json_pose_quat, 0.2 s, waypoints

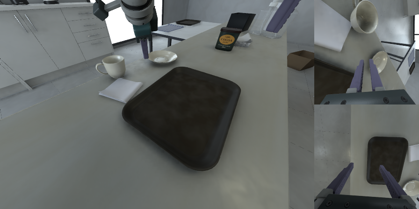R 349 0 225, 0 0 -100, 0 100 0, 80. L 434 342 100, 43 39 -81, 47 67 57, 16. Camera 161 52 240, 53 45 -72, 65 -76 0
{"right": {"position": [0.349, 0.000, 0.225], "rotation": [0.000, 0.000, 1.000, 0.000], "gripper": 0.080}, "left": {"position": [0.434, 0.342, 0.100], "rotation": [0.150, 0.308, 0.901, 0.266], "gripper": 0.016}}

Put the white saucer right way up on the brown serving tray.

{"left": {"position": [0.472, 0.336, 0.081], "rotation": [0.200, 0.396, 0.827, 0.344]}}
